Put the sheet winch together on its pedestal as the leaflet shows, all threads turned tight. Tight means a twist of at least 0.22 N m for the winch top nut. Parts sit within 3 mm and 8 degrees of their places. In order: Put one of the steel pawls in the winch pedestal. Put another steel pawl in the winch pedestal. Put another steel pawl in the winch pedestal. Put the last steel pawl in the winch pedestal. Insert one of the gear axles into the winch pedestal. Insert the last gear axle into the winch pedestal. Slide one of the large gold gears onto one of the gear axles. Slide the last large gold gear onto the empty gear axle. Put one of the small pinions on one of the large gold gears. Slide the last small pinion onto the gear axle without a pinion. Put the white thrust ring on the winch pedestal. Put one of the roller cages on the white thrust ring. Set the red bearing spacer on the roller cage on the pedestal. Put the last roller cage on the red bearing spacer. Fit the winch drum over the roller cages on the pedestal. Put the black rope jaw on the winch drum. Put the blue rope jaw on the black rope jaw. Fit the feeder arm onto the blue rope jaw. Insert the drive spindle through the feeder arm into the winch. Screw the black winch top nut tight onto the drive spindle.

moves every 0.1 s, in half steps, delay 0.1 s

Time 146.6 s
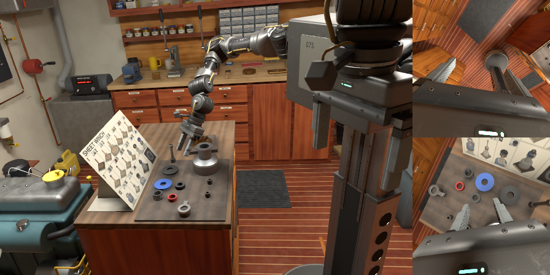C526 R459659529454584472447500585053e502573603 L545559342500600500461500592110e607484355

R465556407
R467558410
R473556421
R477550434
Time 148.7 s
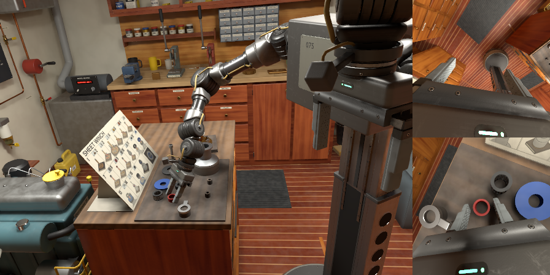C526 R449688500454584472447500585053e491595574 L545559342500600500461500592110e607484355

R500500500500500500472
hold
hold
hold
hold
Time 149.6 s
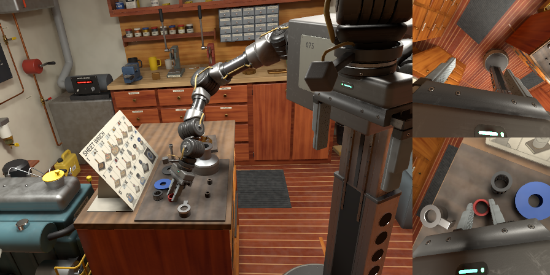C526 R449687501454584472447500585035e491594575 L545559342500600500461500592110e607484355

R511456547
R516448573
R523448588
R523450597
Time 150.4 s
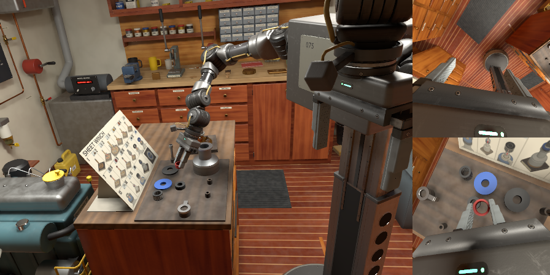C526 R457666536454584472447499585035e506574608 L545559342500600500461500592110e607484355

R525458600
R525458600
R525458603
R524460601
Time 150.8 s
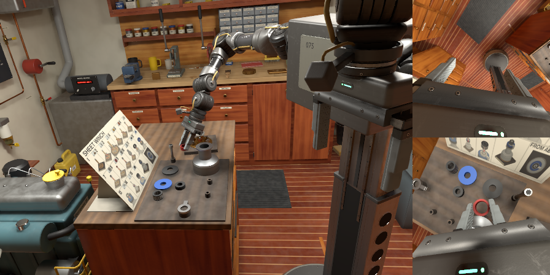C526 R462657557454584472447500585035e521561621 L545559342500600500461500592110e607484355

R524460601
R524460601
R525462603
R525464603e570456522
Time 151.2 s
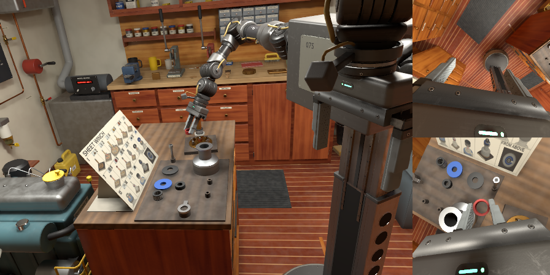C526 R467649579454584472447500585035e536549629 L545559342500600500461500592110e607484355

R525466603e569462518
R524468601
R525472600
R523478591
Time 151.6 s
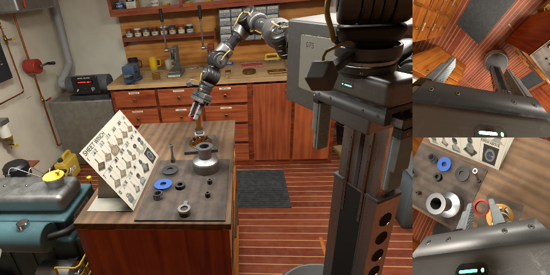C526 R472642600454584471447500585035e549541632 L545559342500600500461500592110e607484355

R517486577
R511496556
R506508533
R504512516
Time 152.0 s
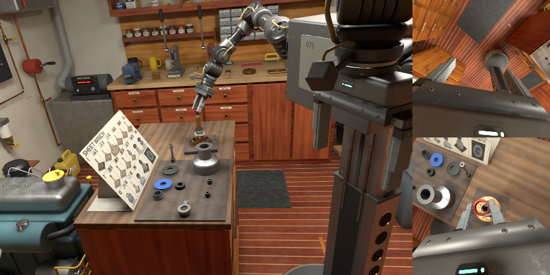C526 R475641613454584471447500585035e553538632 L545559342500600500461500592110e607484355

hold
hold
hold
hold
hold
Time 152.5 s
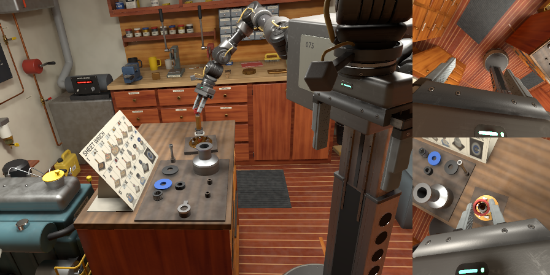C526 R475642614454584472447500585035e553539632 L545559342500600500461500592110e607484355

hold
R499504499
R499506499
R499512499
R500518500
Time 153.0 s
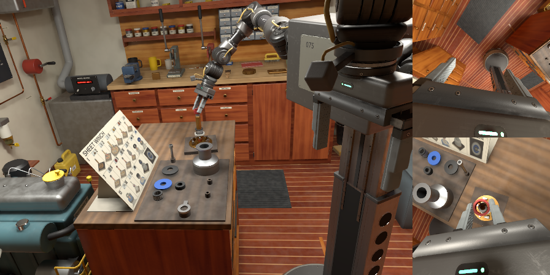C526 R475643613454584472447500585035e552539632 L545559342500600500461500592110e607484355

R500520500
R500520500
R500522500
R500524500
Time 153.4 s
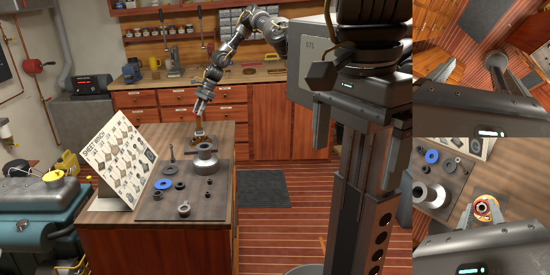C526 R475647613454584472447500585035e549542632 L545559342500600500461500592110e607484355

R500534500
R500546500
R500554500
R500554500
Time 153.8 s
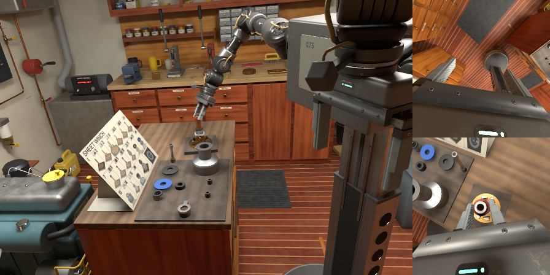C526 R475655613454584471447500585035e544546631 L545559342500600500461500592110e607484355

R500544500
R500530500
R501518499
R501510499
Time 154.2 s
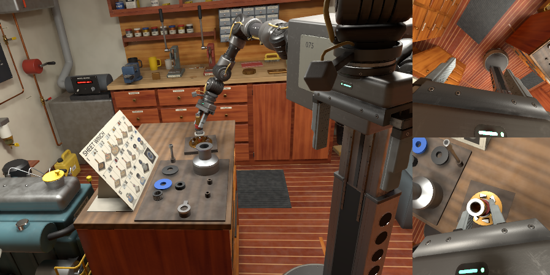C526 R474664613454584471447500585035e539550630 L545559342500600500461500592110e607484355

R500506500
hold
hold
hold
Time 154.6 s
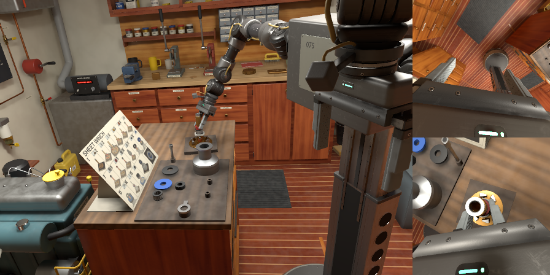C526 R475664613454584472447500585035e538551629 L545559342500600500461500592110e607484355

R500502500500500500510
R500502500500500500509
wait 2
R500490500e514498506
R500472500
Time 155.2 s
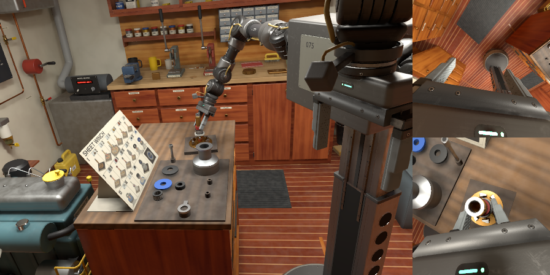C526 R475665613454584471447500585044e539551630 L545559342500600500461500592110e607484355

R500444497
R500418494
R496400484500498500515
R491392473500496500500
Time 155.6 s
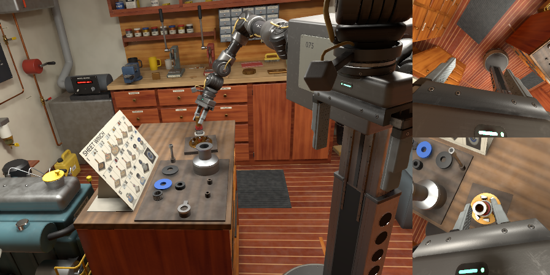C526 R474651613453584472447499585044e549543632 L545559342500600500461500592110e607484355

R483398456499496499500
R475408438499494499500
R467428421500494500500e496496498
R462452407500492500500
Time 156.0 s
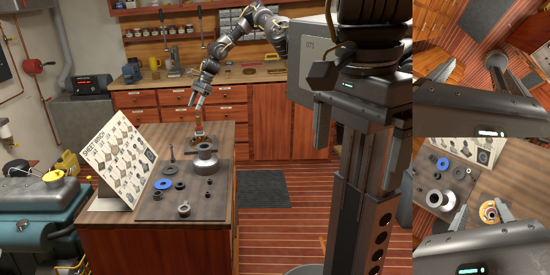C526 R471631602455584470444500583059e553537632 L545559342500600500461500592110e607484355

R459474398500492500500
R459494395500492500500
R457508393499492501500
R457520393499494499500
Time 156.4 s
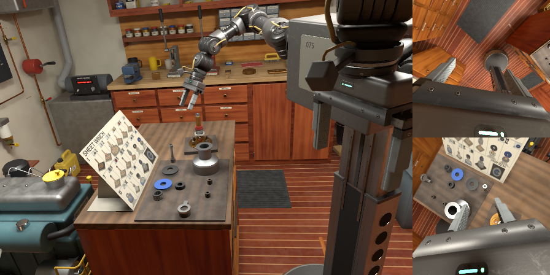C526 R462626580456584468440499580059e541544630 L545559342500600500461500592110e607484355

R458530397500494500500
R461538400500494500500
R462544401500494500500
R462548401500494500500
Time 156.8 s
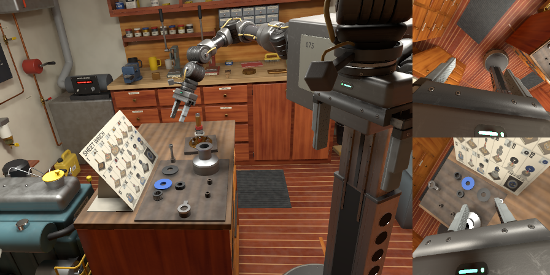C526 R454633558458584466436500577059e522556622 L545559342500600500461500592110e607484355

R463550405500494500500
R463556405500494500500
R465560407499494501500e431554436
R466564408499494501500
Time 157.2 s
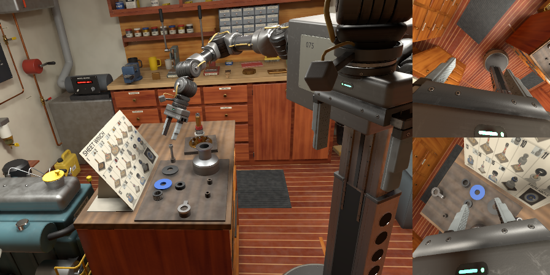C526 R446644538460584464433500574059e507569610 L545559342500600500461500592110e607484355

R466564414501494501500
R467570416500494500500
R467574418500494500500
R470576424500494500500
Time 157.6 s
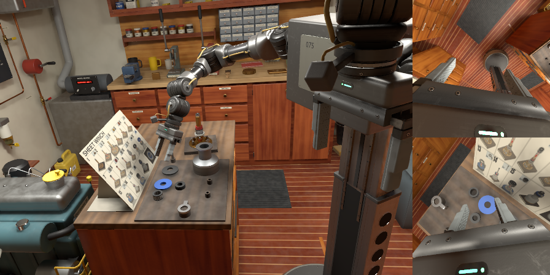C526 R439659519462584461429500571059e496581594 L545559342500600500461500592110e607484355

R475574436
R480566450500496503500
R487552468
R496538484
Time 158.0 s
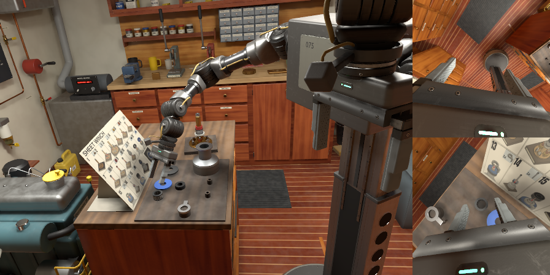C526 R434674506463584460427500568059e492591581 L545560342500600500461500592110e607484355

R499522496
hold
hold
hold
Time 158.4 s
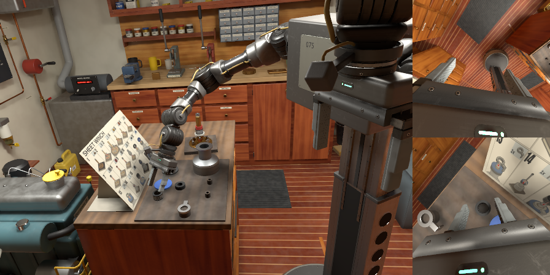C526 R433678505462584460427500568059e492592579 L545559342500600500461500592110e607484355

hold
hold
R501516501
R501532501
R501540501
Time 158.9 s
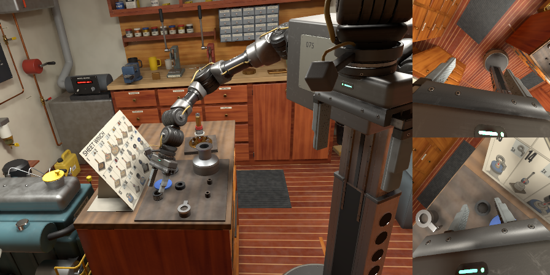C526 R434681505462584460427500568059e492594578 L545559342500600500461500592110e607484355

R500536500
R500528500
R500518500
hold
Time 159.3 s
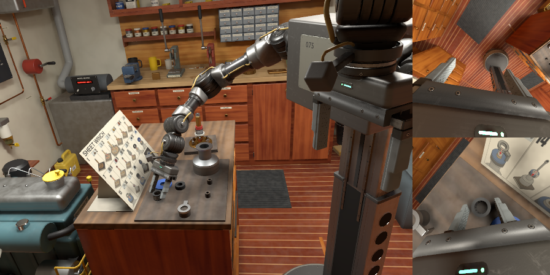C526 R434687505462584460427500568059e493597576 L545559342500600500461500592110e607484355

hold
hold
R500500500500500500471
hold
hold
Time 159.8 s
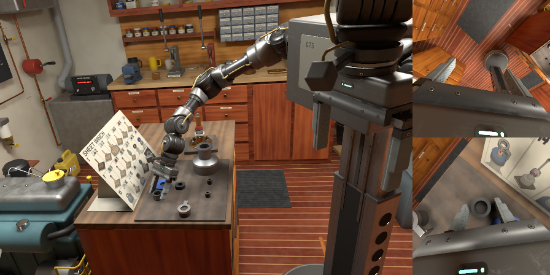C526 R434688505462584460427500568050e493598576 L545559342500600500461500592110e607484355

hold
hold
hold
R501490501
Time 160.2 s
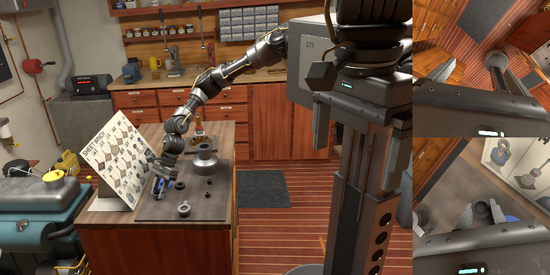C526 R434688505462584460427500568038e493598576 L545559342500600500461500592110e607484355

R503476506500500500492
R508456520
R518440543
R528434567
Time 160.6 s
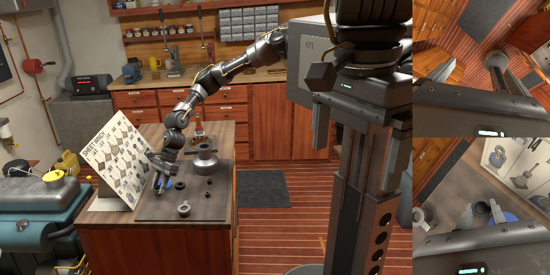C526 R435679510462584460427499568038e494592583 L545560342500600500461500592110e607484355

R533438582
R536444587
R537448592
R538452593
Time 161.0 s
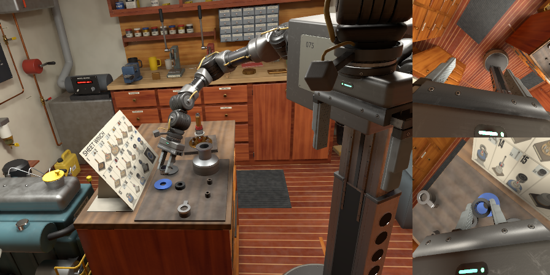C526 R442667528462584460427499568038e502581601 L545559342500600500461500592110e607484355

R538454593
R538456596
R538458596
R539460597
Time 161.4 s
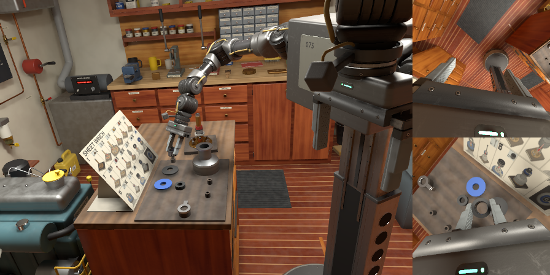C526 R450658548462584460427499568038e514568616 L545559342500600500461500592110e607484355

R539460597
R539462597
R537464597
R539466597
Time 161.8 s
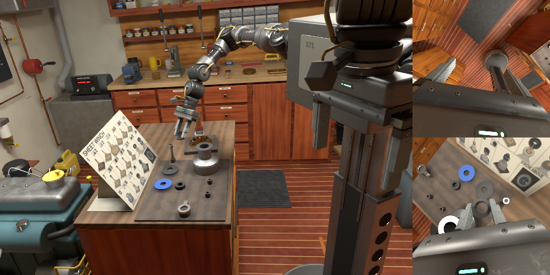C526 R458650569462584460427500568038e527555625 L545559342500600500461500592110e607484355

R539466600
R539468600e560448520
R541470602
R539474597
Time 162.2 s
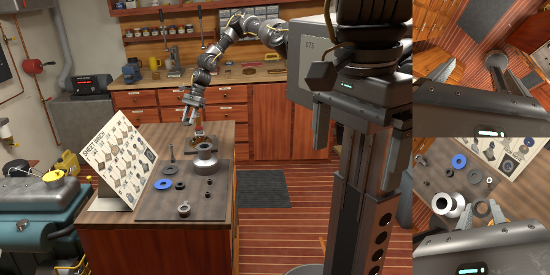C526 R466643591462583460427499568038e540543629 L545559342500600500461500592110e607484355

R538478596
R533484584
R529490572
R521500552
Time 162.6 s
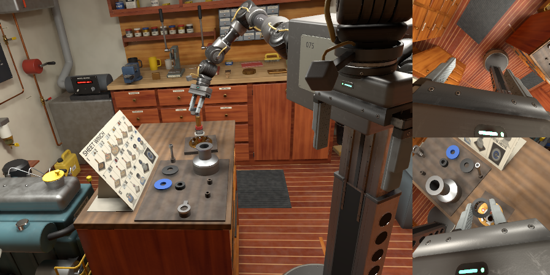C526 R474639609462584460427500568038e546536630 L545559342500600500461500592110e607484355

R512510530
R504512513
R501508504
R500502500
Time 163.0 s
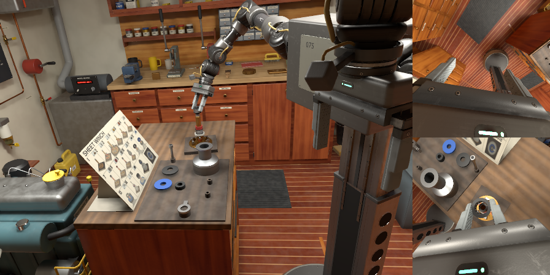C526 R475641613462584460427500568038e546536630 L545559342500600500461500592110e607484355

hold
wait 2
R499502499
R497506497
R499512499
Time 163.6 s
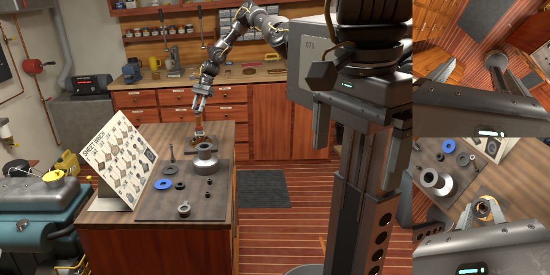C526 R475642613462584460427500568038e546537630 L545559342500600500461500592110e607484355

R500518500
R500520500
R500520500
R500520500
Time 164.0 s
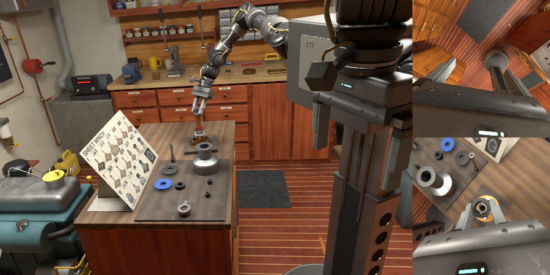C526 R475645613462584460427500568038e544539630 L545559342500600500461500592110e607484355

R500524500
R500540500
R500556500
R500552500
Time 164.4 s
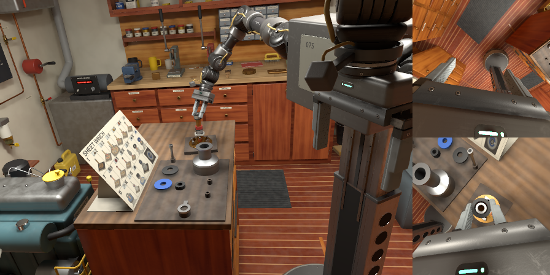C526 R475653613463584460427500568038e540545630 L545559342500600500461500592110e607484355

R500534500
R501520499
R501510499
hold
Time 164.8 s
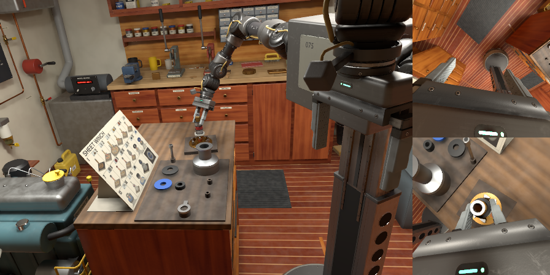C526 R475660613462584460427500568038e537548629 L545559342500600500461500592110e607484355

hold
hold
R500502500500500500511
hold
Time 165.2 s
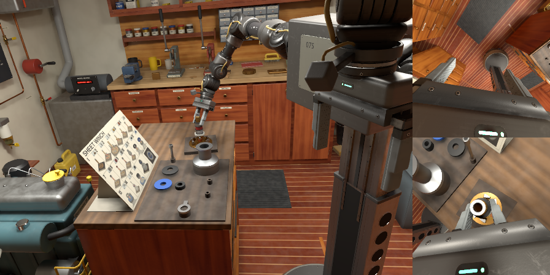C526 R475660613462584460427500568043e537548629 L545559342500600500461500592110e607484355

R500500500
hold
R500496500
R500484500
